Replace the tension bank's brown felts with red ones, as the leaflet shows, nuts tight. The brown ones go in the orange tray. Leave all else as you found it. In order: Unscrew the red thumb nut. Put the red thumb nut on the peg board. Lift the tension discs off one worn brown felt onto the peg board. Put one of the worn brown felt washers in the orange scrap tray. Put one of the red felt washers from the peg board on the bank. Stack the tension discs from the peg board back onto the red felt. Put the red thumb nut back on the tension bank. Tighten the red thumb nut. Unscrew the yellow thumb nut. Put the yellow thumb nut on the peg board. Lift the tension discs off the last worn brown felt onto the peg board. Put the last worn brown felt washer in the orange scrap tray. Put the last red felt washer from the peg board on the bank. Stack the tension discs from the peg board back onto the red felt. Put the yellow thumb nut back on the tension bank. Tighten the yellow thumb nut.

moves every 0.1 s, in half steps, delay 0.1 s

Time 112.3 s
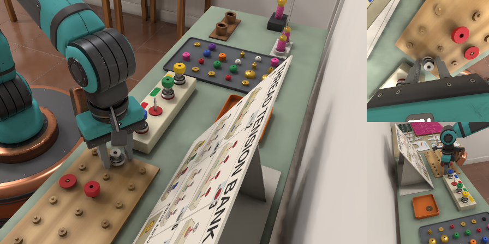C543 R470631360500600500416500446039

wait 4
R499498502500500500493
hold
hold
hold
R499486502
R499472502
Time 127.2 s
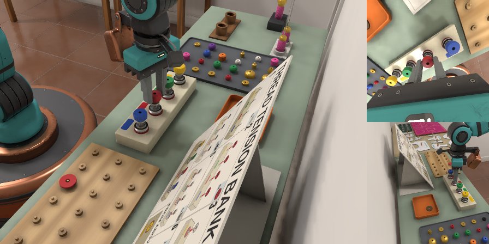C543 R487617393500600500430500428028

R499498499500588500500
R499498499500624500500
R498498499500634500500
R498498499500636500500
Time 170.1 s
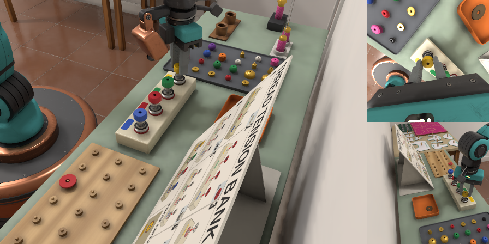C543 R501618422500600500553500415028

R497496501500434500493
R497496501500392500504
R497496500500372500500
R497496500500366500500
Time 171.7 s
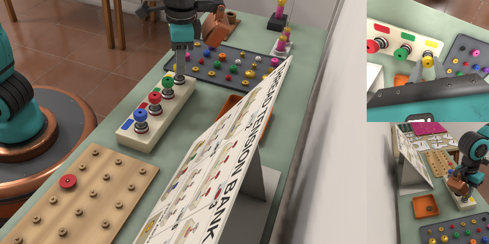C543 R501618422501600500471501596028

R496496499499364502500
R496496498499364502500
R496496499499364502500
R496496498500366500500
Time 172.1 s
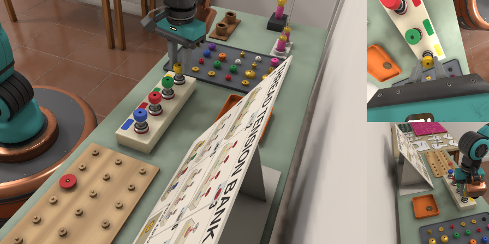C543 R501618422501600500411501546028

R496496497500366500500
R497496497500366500500
R496496498498364500500
R496496498498364500500
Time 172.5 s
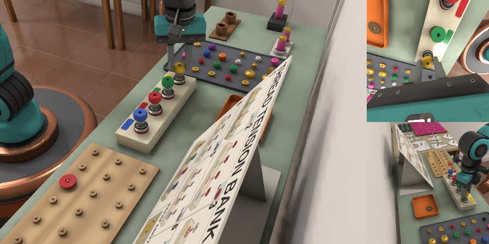C543 R501617422500600500402501479028

R497496497498364499500
R497496498499388502500
R498496499499430502500
hold
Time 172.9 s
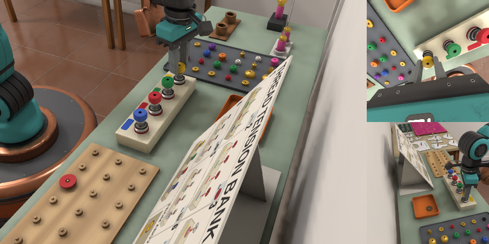C543 R501617422500600500442500419028

hold
hold
hold
R499498498499500498514
R499498498499502498509
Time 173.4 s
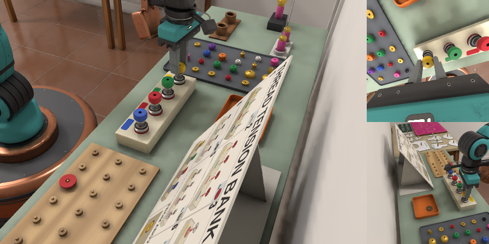C543 R501617422500600500448500415028

hold
R497496499
R497496499500524500500
R497496499500566500500
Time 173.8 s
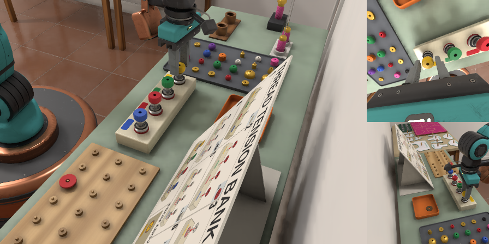C543 R501617422500600500445500416037

R497498499500606500500
R496498501500628500500
R497498500500634500500
R497498501500634500500
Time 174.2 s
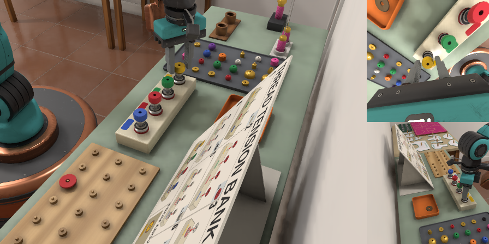C543 R501617422500600500405500468037

R498496499500634500500
R498496500500634498500
R498496500500636498500
R496498501499636498500
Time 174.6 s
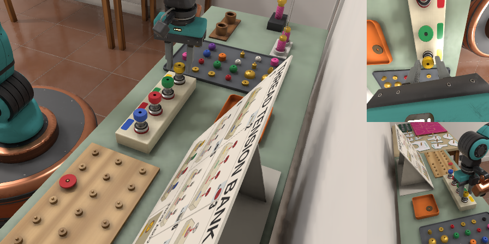C543 R501617422500600500411500545037

R496498502500636500500
R497498500500634500500
R497496500500634500500
R498498499499634497500
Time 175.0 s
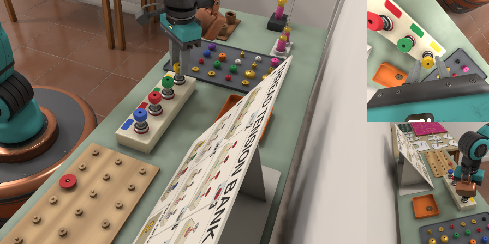C543 R501617422499600500470500595037

R497496501499636497500
R498498500500636498500
R498496500500636500500
R498498499500634500500
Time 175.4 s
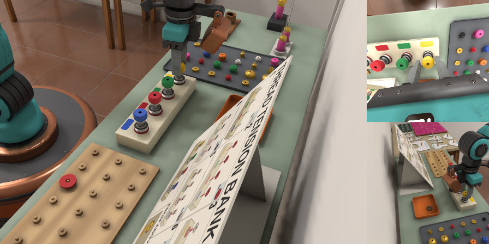C543 R501617422500600500538500592037

R498498501500634500500
R497498500500634500500
R497498500500636500500
R497496501500636500500
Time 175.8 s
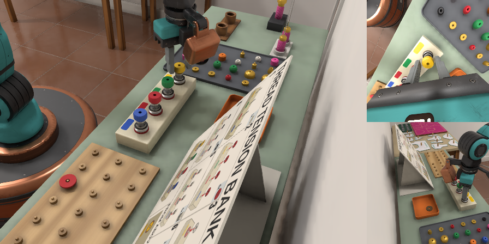C543 R501617422500600500593500538037

R498496501500636500500
R498496502500634500500
R498498500500634500500
R497498499500634500500
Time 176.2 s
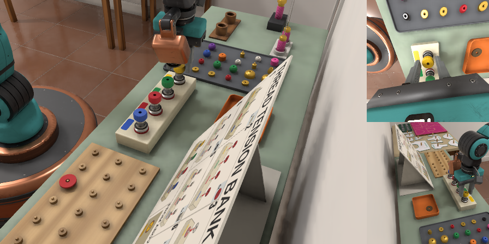C543 R501617422500600500587500451037

R497498499500612500500
R497498500500570500500
hold
hold
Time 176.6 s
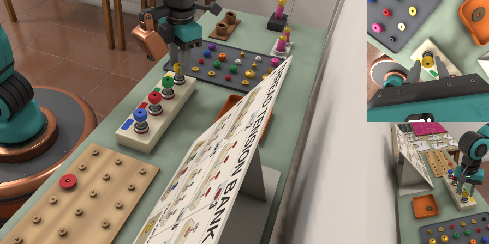C543 R501617422500600500553500415037

R497496501500500500485
hold
hold
hold
R497496501500476500493
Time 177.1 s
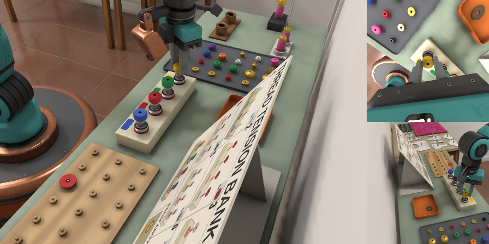C543 R501618422500600500553500415028

R497496501500432500500
R497496501500392500500
R497496500500372500500
R497496500500366500500
